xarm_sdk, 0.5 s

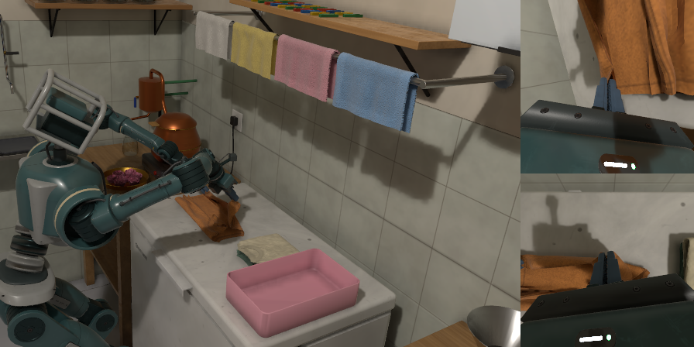R 591 -94 99, 61 2 -79, 20 -97 13, 4. L 585 123 36, 57 -41 -72, -59 41 -70, 3. Base. Camera -292 -1583 927, 51 77 -39, 85 -52 8
right.set_servo_cartesian([591.2, -94.1, 99.3, 170.3, -36.7, 17.3])
right.set_gripper_position(28)
left.set_servo_cartesian([584.9, 122.7, 36.3, -135.7, -0.3, -125.1])
left.set_gripper_position(26)
base.move(0.0, 0.0, 0.0)

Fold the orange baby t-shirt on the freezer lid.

right.set_servo_cartesian([549.1, -92.1, 78.1, 170.7, -43.3, 13.2])
right.set_gripper_position(46)
left.set_servo_cartesian([583.7, 124.7, 31.8, -135.7, -0.3, -125.2])
left.set_gripper_position(39)
